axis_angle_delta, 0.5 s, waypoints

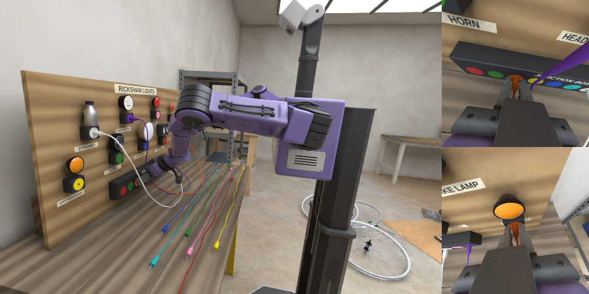R 650 -381 182, 77 -1 -64, -2 -100 0, 19. L 648 71 84, 77 -2 -64, -2 -100 0, 19. Base. Camera 192 827 435, 17 -96 -22, -98 -19 6

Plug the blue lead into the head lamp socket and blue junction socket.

right position: -3.0 -0.1 1.5; rotation: 0.00 -0.46 -0.89 0.5
left position: -3.0 -0.1 1.0; rotation: 0.76 0.45 0.47 0.5; gripper: 1.9
base: 0.0 0.0 0.0
